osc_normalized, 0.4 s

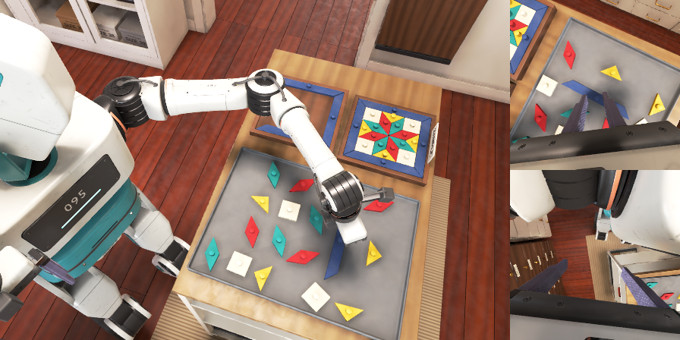R 213 -181 226, 0 0 -100, 0 100 0, 128. L 599 337 71, 16 20 -97, 77 -64 -1, 36. Base. Camera 599 -66 936, -28 42 -86, 83 56 1

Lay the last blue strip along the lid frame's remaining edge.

[0.000, 0.000, 0.000, 0.000, 0.000, 0.000, -1.00, 0.006, -0.012, -0.101, 0.000, 0.000, 0.000, 0.44, 0.000, 0.000, 0.000]
